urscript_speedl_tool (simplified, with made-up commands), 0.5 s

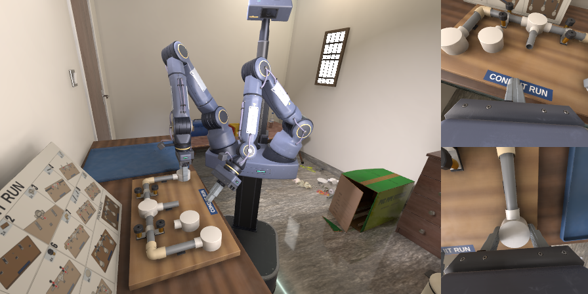R -146 440 775, 0 100 1, -36 -1 93, 59. L -21 442 614, -59 70 -40, -57 -1 82, 0. Base. Camera 478, 1 36 93, 100 -4 0

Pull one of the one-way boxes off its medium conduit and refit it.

right: speedl(in_tool([0.006, 0.000, 0.000, 0.00, 0.00, 0.00]), a=5)
right: rq_move(141)
left: speedl(in_tool([0.000, 0.000, 0.000, 0.00, 0.00, 0.00]), a=5)
left: rq_move(255)
set_base([0.000, 0.000, 0.000])
